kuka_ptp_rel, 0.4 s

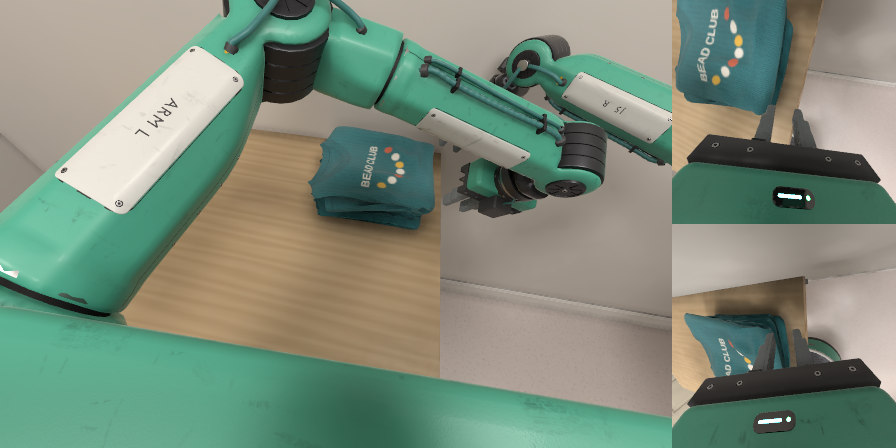R joints 82 39 -84 85 -85 71 -136, 686 -157 101, 9 37 -93, 2 -93 -37, 26. L joints 101 -16 -109 81 86 -93 92, 519 -159 102, 33 35 -88, 1 -93 -37, 27. Torso joints 559. Base. Camera 127 8 558, 56 9 -82, 15 -99 0

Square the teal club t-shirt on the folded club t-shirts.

R: PTP_REL {A1 5.18, A2 -1.04, A3 -2.09, A4 2.36, A5 -1.90, A6 8.09, A7 4.58}
L: PTP_REL {A1 2.17, A2 3.98, A3 4.71, A4 5.55, A5 1.04, A6 3.37, A7 3.47}
